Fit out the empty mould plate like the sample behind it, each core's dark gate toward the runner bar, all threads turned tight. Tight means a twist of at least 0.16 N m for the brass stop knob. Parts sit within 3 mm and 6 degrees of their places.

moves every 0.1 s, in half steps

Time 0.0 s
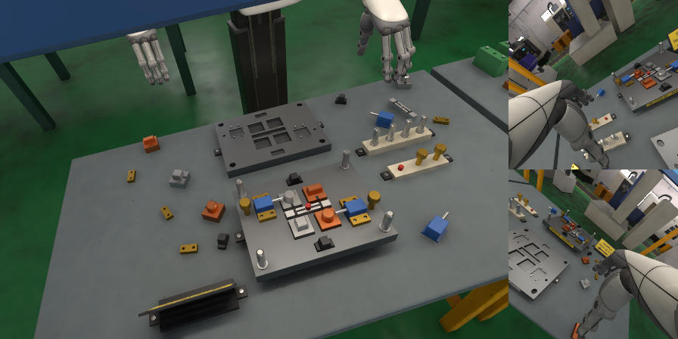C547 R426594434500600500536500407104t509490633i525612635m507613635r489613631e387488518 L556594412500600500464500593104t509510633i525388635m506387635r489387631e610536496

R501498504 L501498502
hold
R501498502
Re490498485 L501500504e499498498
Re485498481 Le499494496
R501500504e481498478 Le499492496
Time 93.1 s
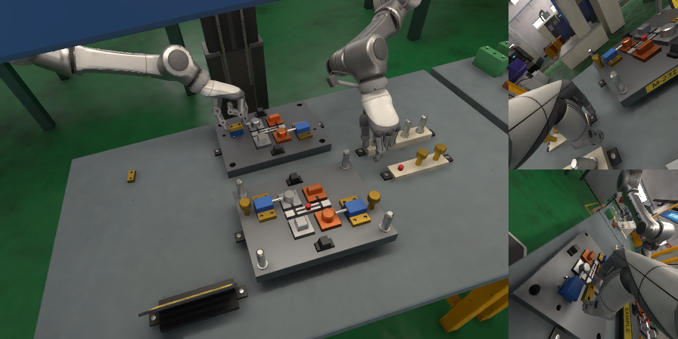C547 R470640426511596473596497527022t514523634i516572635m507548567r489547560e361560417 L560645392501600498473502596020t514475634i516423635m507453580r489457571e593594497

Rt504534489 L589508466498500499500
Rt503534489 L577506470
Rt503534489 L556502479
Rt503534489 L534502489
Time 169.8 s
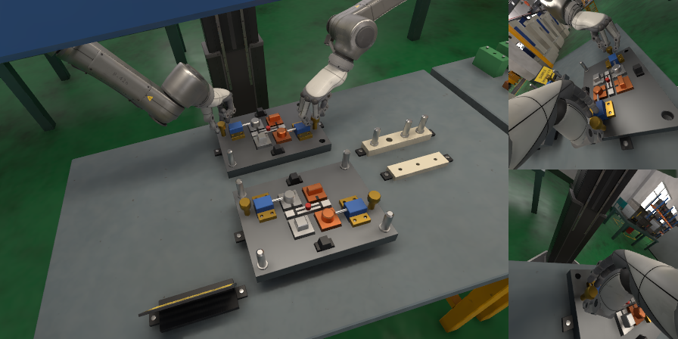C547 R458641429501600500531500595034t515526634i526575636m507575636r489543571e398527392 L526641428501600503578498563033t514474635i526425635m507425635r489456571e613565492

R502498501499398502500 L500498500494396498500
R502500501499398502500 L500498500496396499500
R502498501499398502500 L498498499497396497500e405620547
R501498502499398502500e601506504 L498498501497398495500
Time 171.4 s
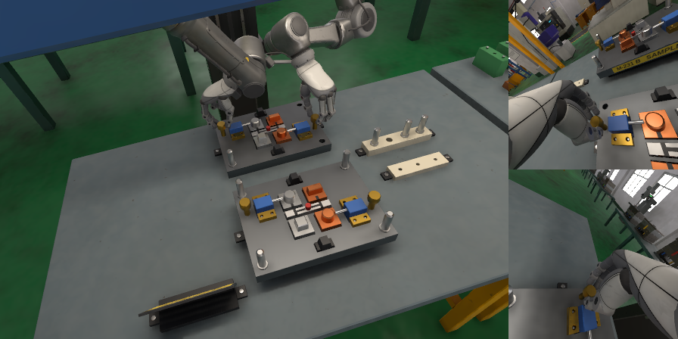C547 R458641429500600500404500529022t515531635i525569636m507569636r489543571e443525393 L527640428500600501435500576021t515469635i526431635m507431635r489456571e568613509

R499500502500512500500t500502499i500498499m500498499 L499498502500512500500t500500499i500504500m500504500
R498500501500550500500t501514494i499493497m500494496r500500498 L499500502500550500500t501488497i499504499m500506498r500500499e569466506
R498500501500588500500t502522491i498490496m500492495r500500497 L498500499500588500500t502476492i498509497m499510495r500500497
R498500499500606500500t502520493i499491497m500493497r500500497 L498498501500608500500t503469488i498512495m499512494e637408500
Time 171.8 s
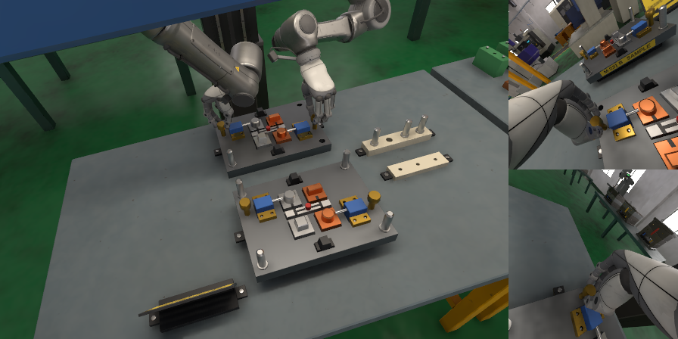C547 R459641429500600500420500560017t516533634i525567635m507564633r489543570e433528391 L527641427501600501465500594017t516467634i525434635m507434635r489456570e581606510

R496498501501610498500t502526490i498488496m499492497r500500497 L498498501499612502500t503471489m499511495r500500497
R496498501501612498500t503529488i498485494m499490495r500500497 L499498502501610502500t503471489m500512495r500500497
R495498503501612498500t503530488i497486495r500500497 L498498501501610502500t503472489r500500497e602366444
R493498502500612500500t503531487i497484494m500489495r500501497 L498498501501612504500t502473490m500512495r500500497
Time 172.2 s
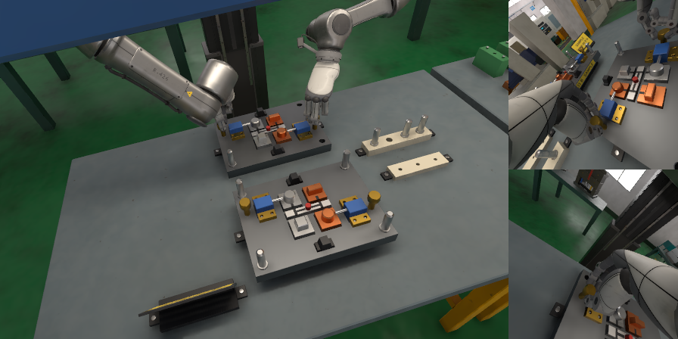C547 R459641428500600500491500600015t516534633i526566635m506563633r489543566e407531391 L527641428502600501546498589015t516466634i526435634m506434635r489456566e606581504

R493498504500610500500t503531488m500489496r500501497 L498498501503610505500t502474490i498510497m500511495r500499497
R493498504501602498500t503531488r500501497 L496498501501602502500t502475491r500499497
R493498504501592498500t503530488i498485495m500490496r500501497 L496498501501592502500t502476492i498509498m500510496r500499497
R494500507500586500500t502527489i498486495m500491496 L498498501501584502500t502477492r500499498
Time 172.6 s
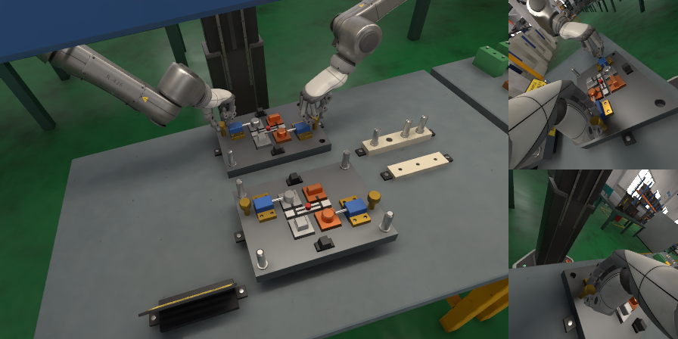C547 R459641428500600500562500578015t516534634i526566635m506563634r489545562e385532396 L527641428501600500595499531016t516467634i525435635m506434635r489455562e614550479

R494500507500578500500t502525491i498487496m500492497r500501498 L500500500502576501500t501477492i499508497m500509496r500499498e449384367
R494500507500574500500t502523492i497488496m501493497r500502499 L501500498501572498500t501479493i499508497m500508496r500498499e451450411
R495500509500578500500t501521493i498489497m501494498 L498500499501578498500t501481494i499508497m500508497
R499500510502594501500t501519493e486506506 L498498501502594501500t501481493m500509496
